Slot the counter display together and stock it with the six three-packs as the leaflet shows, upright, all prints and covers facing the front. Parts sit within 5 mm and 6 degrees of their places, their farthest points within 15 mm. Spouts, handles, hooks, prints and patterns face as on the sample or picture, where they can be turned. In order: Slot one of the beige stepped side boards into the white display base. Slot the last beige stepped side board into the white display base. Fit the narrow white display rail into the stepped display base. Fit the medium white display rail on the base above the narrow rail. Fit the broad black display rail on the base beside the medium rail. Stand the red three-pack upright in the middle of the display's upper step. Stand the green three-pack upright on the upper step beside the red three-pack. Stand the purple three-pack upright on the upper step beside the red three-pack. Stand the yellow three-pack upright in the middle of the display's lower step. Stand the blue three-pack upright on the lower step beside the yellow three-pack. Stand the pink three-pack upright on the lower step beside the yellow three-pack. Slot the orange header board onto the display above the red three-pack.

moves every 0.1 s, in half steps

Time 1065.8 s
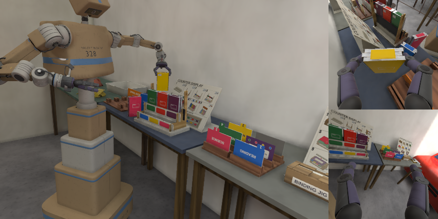C516 R426551515595520524530465411126t500426646i500574647e308540522 L500556706514558420401502485087t500552646i500449647e439495744

B498464535
B498455544
B498447551
B498441556
B498437560
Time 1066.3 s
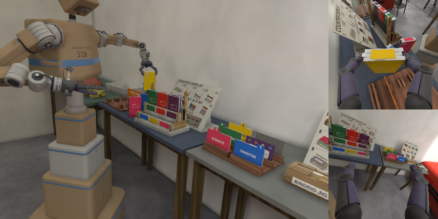C516 R433551499589520540545465418126t500426646i500574647e315540488 L472556700528558424406502467087t500552646i500449647e408495729

B498436562
B498436562
B498438560
B498441557
B498446552
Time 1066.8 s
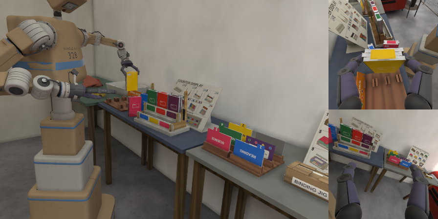C516 R446551482578520559562465430126t500426646i500574647e334540446 L440556687544558432415502447087t500552646i500449647e371495701

B498453545
B498464535
B499473526
B499484515
hold
